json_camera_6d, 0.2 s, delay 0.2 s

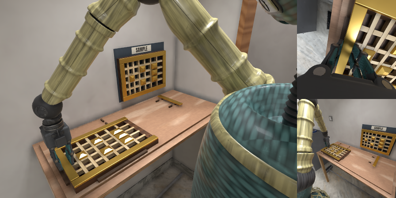R -320 232 673, 3 91 41, 75 -30 59, 29. Camera 533, -3 -91 -41
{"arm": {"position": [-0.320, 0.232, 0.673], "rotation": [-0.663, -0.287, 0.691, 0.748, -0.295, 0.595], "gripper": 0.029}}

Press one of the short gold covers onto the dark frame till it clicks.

{"arm": {"position": [-0.319, 0.243, 0.677], "rotation": [-0.663, -0.287, 0.691, 0.748, -0.296, 0.595], "gripper": 0.000}}
